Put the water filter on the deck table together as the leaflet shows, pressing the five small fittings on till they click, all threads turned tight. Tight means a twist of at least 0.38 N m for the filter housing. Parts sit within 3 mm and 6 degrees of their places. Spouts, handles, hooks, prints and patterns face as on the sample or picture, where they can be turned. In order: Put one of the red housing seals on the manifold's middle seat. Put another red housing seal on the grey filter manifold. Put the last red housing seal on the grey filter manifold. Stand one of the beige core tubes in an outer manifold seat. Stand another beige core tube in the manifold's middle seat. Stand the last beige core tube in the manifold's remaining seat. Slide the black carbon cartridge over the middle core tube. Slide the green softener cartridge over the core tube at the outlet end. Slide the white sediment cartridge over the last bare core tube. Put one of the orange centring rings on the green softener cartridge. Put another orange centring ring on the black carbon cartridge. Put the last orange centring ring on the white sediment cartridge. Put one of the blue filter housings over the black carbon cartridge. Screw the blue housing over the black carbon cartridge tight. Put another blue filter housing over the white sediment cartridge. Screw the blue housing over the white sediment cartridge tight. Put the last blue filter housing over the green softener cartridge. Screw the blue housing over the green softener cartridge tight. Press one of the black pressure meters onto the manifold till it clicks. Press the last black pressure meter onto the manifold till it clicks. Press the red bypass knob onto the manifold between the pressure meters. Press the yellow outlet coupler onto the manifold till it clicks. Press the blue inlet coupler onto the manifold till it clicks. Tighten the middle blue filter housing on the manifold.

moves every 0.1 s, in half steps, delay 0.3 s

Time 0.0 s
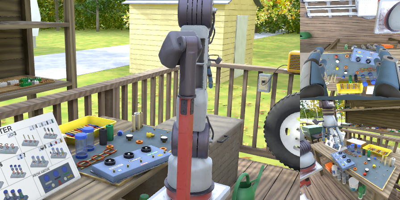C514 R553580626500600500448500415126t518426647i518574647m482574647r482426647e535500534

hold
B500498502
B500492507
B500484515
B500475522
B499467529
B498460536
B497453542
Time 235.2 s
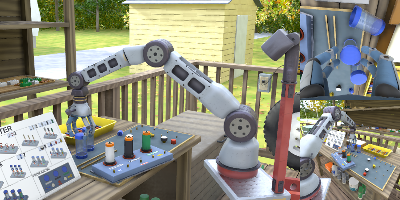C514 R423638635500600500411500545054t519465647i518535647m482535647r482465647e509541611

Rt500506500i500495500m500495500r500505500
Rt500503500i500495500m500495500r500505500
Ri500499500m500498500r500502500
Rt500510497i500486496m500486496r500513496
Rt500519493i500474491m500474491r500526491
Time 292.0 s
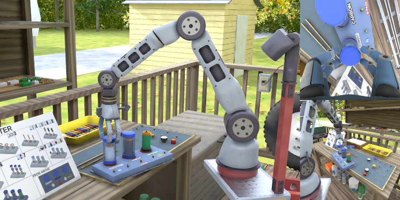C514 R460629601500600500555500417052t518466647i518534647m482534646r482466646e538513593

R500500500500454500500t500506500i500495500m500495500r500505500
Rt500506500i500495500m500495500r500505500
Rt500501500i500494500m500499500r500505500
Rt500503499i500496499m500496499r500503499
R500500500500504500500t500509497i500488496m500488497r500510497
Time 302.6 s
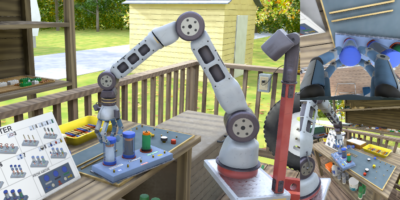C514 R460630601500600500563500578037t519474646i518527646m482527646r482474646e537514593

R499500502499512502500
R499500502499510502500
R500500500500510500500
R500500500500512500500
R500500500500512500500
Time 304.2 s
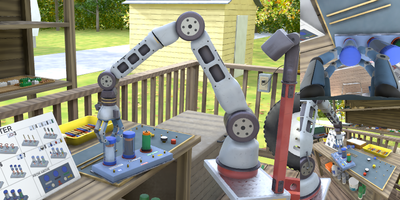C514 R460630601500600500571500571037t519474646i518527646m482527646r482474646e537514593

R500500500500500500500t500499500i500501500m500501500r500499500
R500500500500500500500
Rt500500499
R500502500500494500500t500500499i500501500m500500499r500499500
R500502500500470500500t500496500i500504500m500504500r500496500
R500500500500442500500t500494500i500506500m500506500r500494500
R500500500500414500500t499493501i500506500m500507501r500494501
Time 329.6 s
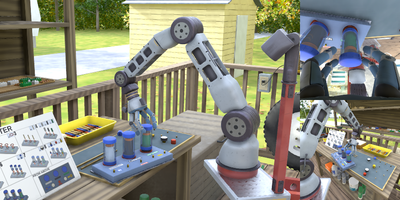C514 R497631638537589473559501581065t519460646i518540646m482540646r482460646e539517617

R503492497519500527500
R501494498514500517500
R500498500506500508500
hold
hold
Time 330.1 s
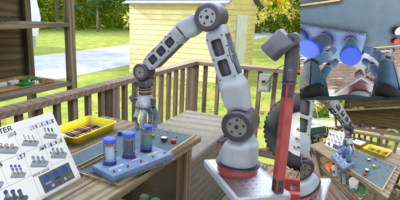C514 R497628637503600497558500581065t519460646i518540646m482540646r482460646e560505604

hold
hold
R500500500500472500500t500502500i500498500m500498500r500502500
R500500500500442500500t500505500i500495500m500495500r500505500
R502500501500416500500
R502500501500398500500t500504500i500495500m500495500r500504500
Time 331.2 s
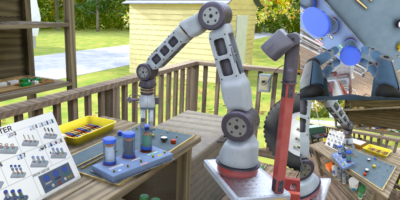C514 R497627638500600500485500599053t519465646i518534646m482534647r482466646e562504603

R500500500500386500500t500499500
R498500499501388498500
R500500500500388500500
R500500500500386500500
R500500500500386500500
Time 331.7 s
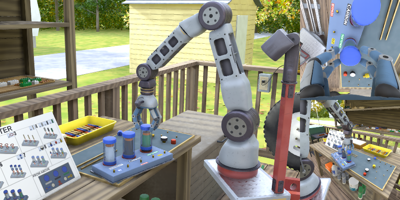C514 R497627638500600500407500537051t519466647i518534646m482533647r482467646e562504603

R500500500501388498500
R500500500501388498500
R500500500500386500500
R500500500500386500500
R500500500500388500500
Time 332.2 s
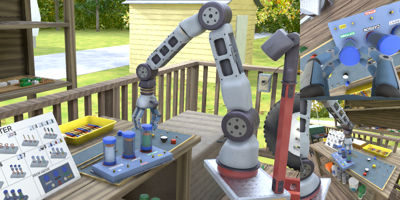C514 R497627638500600500420500439052t519466646i518534646m482534647r482466646e562504603

R500500500500388500500
R500500500500388500500
R500500500502390501500t500502500i500499500m500498500r500501500
R500500500502404501500t500505500i500495500m500495500r500505500
R500500500500426500500
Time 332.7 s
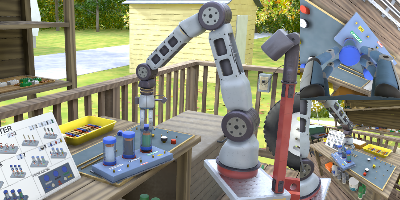C514 R497627638500600500501500400052t519466646i518534646m482534647r482466646e562504603

R500500500500458500500t500505500i500495500m500495500r500505500
Rt499500500i500495500m500495500r500505500
Rt500499500i500495500m500499500r500500501
Rt500502500i500499500m500499500r500501500
R500500500500504500500t500508498i500493498m500491498r500509498
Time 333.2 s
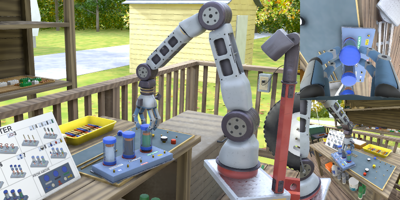C514 R497627638500600500575500434044t519471647i518530646m482530647r482470646e562504603

R500502500500528500500t500513497i500485496m500483496r500518495
R500502500500556500500t500516495i500480494m500479493r500521493
R500500500500584500500
R500500500498602499500m500481494
R500500500498610499500t499514496
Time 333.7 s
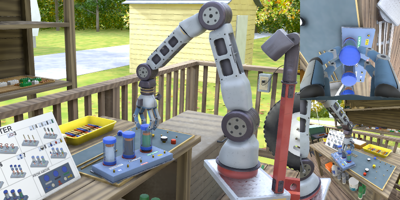C514 R497628638500600500571500430040t519472646i518527646m482527647r482472647e562504603

R500500500500612500500
R501500498500614500500
R501500498500614500500
R500500500500612500500
R500500500499612502500
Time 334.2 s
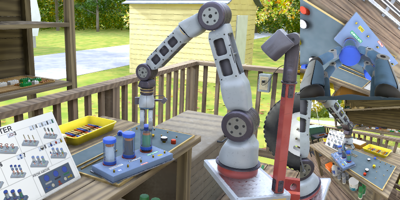C514 R497628638500600500489500401038t519473646i518527646m482526646r482473646e561505603

R501500498499614502500
R501500498500614500500
R501500498500612500500
R501500498499612502500
R501500498499614502500
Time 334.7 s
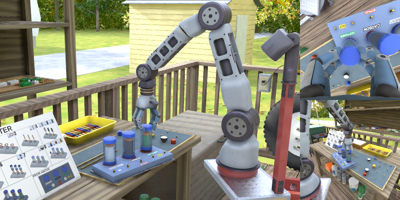C514 R497628638500600500409500458038t519473646i518527646m482526646r482473646e562504603

R501500498500614500500
R501500498500612500500
R501500498499612502500
R501500498499614502500
R501500498500614500500
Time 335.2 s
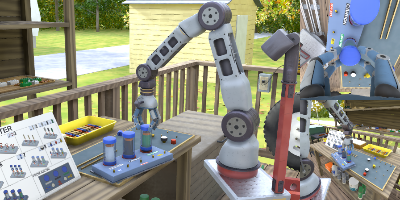C514 R497628638500600500412500548038t519473646i518527646m482527646r482473646e561505603

R500500500500612500500
R500500500500612500500
R501500498499614502500
R501500498499614502500
R500500500500612500500
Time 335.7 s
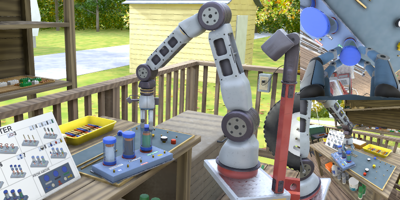C514 R497628638500600500506500600038t519473646i518527646m482527646r482473646e561505603

R500500500498612499500t500510498i500485496m500485496r500514497
R500500500500614500500t500503499i500495499m500495499r500505499
R501500498500610500500t500499500i500501500m500501500r500499500
R501500498500594500500
R500500500500570500500i500501500m500501500
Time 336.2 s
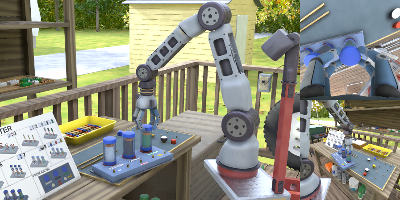C514 R497628638500600500589500546038t519473646i518527646m482527646r482473646e561505603

R500500500500514500500t500500499i500501500m500501500r500500499
R500500500500460500500t500498500i500503500m500503500r500498500
R500500500500420500500t500495500i500506500m500506500r500495500
R500500500500398500500t499494500m500506500r500494500
R500500500500388500500t499496500i500503500m500503500r500497500
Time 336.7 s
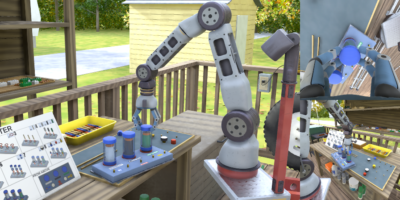C514 R497628638500600500598500481042t519471646i518529647m482529647r482471646e561505603

R500500500500386500500t500499500
R500500500500386500500
R500500500500388500500
R500500500500388500500
R500500500500388500500
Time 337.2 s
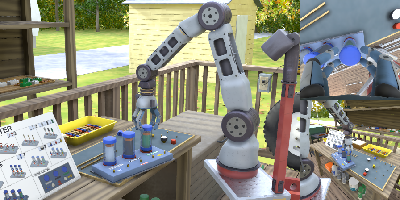C514 R497628638500600500576500565053t518465646i518534646m482534647r482466646e561505603

R500500500500388500500
R500500500500386500500
R500500500500386500500
R500500500500388500500
R500500500500388500500
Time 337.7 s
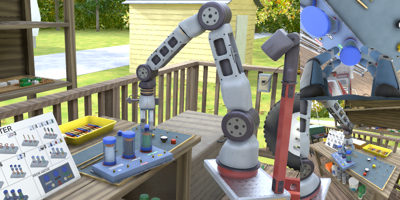C514 R497628638500600500484500599053t519466646i518534646m482534647r482466646e561505603

R500500500502388501500
R500500500502388501500
R500500500501386498500
R498500499501386498500
R498500499500388500500
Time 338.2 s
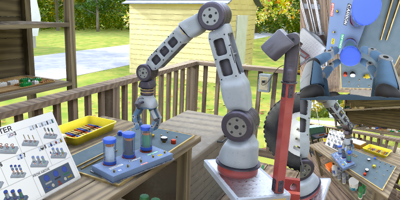C514 R497628638500600500407500537053t519466646i518534646m482534647r482466646e562504603

R500500500500388500500
R502500501500388500500
R500500500500386500500
R500500500500386500500
R500500500502388499500
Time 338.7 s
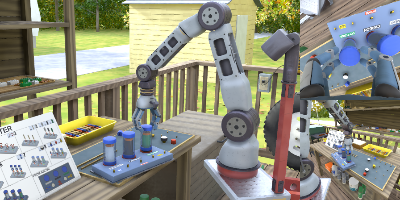C514 R497628638500600500421500439053t519466646i518534646m482534647r482466646e561505603

R500500500502388499500
R500500500500388500500
R500500500500390500500t500501500i500498500m500498500r500501500
R500500500500406500500t500504500i500495500m500495500r500504500
R500500500500426500500
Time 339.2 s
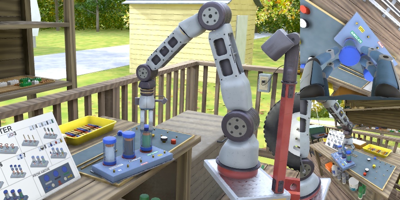C514 R497628638500600501512501401053t519466646i518534646m482534647r482466646e561505603

R499500502500458500500t500504500i500495500m500495500r500504500
R500500500t500504500i500495500m500495500r500504500
Rt500504500i500495500m500495500r500504500
Rt500499500i500501500m500500499r500504500
R500500500500504500500t500504499i500493498m500493498r500506499
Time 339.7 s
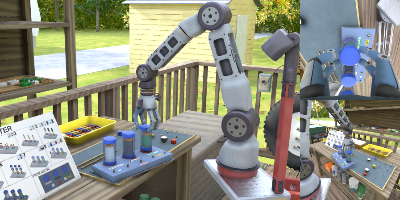C514 R497628638500600500576500435045t519469646i518530647m482530647r482469646e561505603

R500500500500528500500t500510498i500485496m500485496r500514497
R500500500500556500500t500515496i500478493m500479494r500520494
R500500500500584500500i500480494
R500500500500602500500
R500500500500610500500
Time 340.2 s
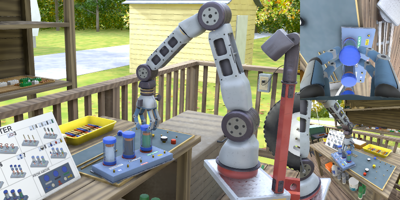C514 R497628638500600500571500430041t519471646i518528646m482527646r482472646e561505603

R500500500500612500500
R500500500500614500500
R502500501499614502500
R502500501499612502500
R502500501498612499500
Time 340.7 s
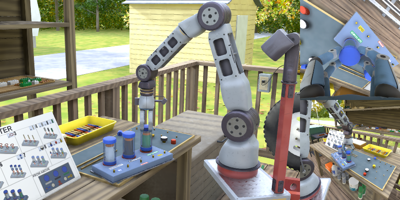C514 R497628638500600501489501401039t519472646i518527646m482526646r482472646e561505603

R501500498498614499500
R501500498500614500500
R502500499500612500500
R502500499499612502500
R501500498499614502500
